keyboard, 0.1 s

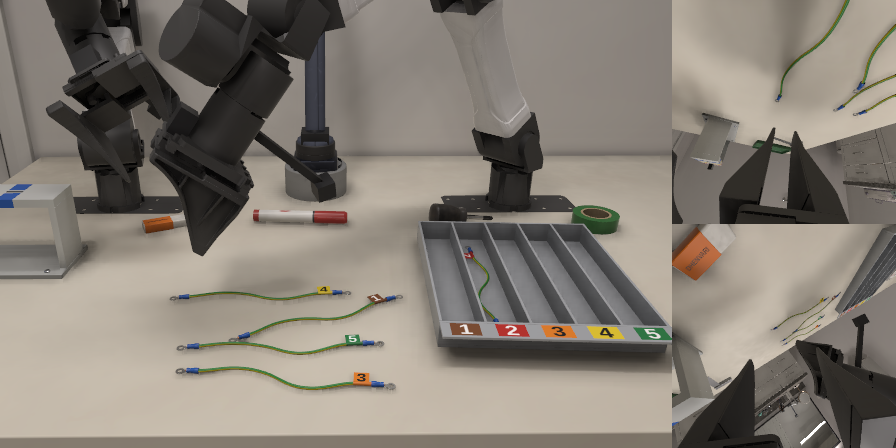R -226 221 708, 46 67 -59, 88 -45 19, 75. L -141 269 573, -58 80 -15, 25 0 -97, 22. Camera 344, 0 40 92, 100 0 0

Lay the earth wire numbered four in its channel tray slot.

L> a5 f12 w4 e2 l1
